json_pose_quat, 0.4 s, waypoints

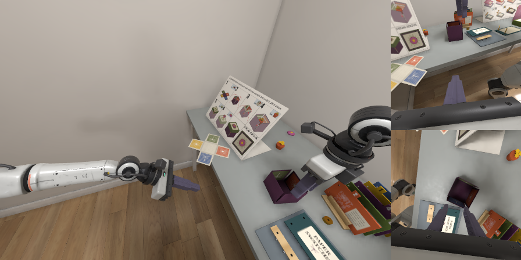R 384 -302 904, 0 -3 -100, 48 -88 2, 48. L 390 40 808, 15 -78 -61, -98 -19 1, 0. Base. Camera 154 11 1315, 75 10 -65, 13 -99 0
{"right": {"position": [0.384, -0.302, 0.904], "rotation": [0.013, 0.969, 0.248, -0.002], "gripper": 0.048}, "left": {"position": [0.390, 0.040, 0.808], "rotation": [0.281, 0.695, -0.569, 0.339], "gripper": 0.000}, "base": [0.000, 0.000, 0.000]}

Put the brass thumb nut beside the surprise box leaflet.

{"right": {"position": [0.362, -0.371, 0.896], "rotation": [0.044, 0.875, 0.482, -0.029]}, "left": {"position": [0.390, 0.040, 0.809]}}
